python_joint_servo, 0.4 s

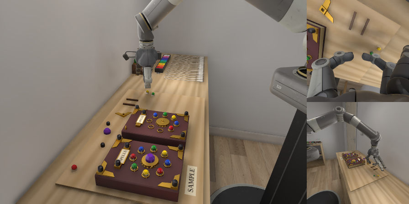R joints 12 58 -49 87 29 68 4, 507 -428 102, -1 0 -100, -11 -99 0, 21, tips 0 -23 158, 30 124 157, 0 21 160, -30 124 157. Torso joints 795. Base. Camera 707 467 502, -22 -85 -47, -97 24 3
arm.servo_j([0.212, 1.009, -0.849, 1.519, 0.509, 1.188, 0.062])
arm.gripper.move(0.021)
arm.move_thumb(0.000, -0.023, 0.158)
arm.move_index(0.030, 0.124, 0.157)
arm.move_middle(0.000, 0.021, 0.160)
arm.move_ring(-0.030, 0.124, 0.157)
torso.move(0.795)
base.move(0.000, 0.000, 0.000)

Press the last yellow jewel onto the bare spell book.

arm.servo_j([0.399, 1.141, -0.811, 1.333, 0.534, 1.206, -0.007])
